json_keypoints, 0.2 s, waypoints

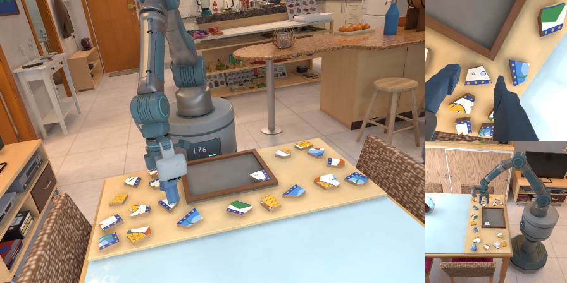R 602 -148 807, 17 5 -98, 96 21 18, 67. Base. Camera 1309 -118 1295, -89 12 -43, 19 98 -11
{"arm": {"points": [581.6, -153.4, 924.8, 560.6, -156.9, 799.0, 643.9, -139.1, 814.4]}, "base": [0.0, 0.0, 0.000]}

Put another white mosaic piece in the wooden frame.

{"arm": {"points": [584.1, -161.7, 921.4, 563.1, -165.1, 795.7, 647.2, -151.5, 811.0]}}
